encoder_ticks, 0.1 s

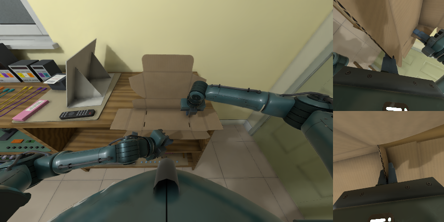R joints 78 33 -91 95 61 -74 66, 538 -122 818, 34 1 -94, 0 -100 -1, 2. L joints 39 39 -76 132 16 -57 131, 362 -14 821, 50 -61 -61, 39 -47 79, 0. Torso joints 331. Base. Head 0 45. Camera 108 0 1262, 71 0 -71, 0 -100 0
2934,2422,1016,3129,2746,1202,2800,2,2491,2488,1183,3545,2229,1404,3537,0,331,0,0,2048,2048,2561

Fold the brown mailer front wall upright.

2921,2413,1003,3116,2730,1212,2804,0,2570,2471,1209,3541,2359,1350,3505,0,331,0,0,2048,2048,2561
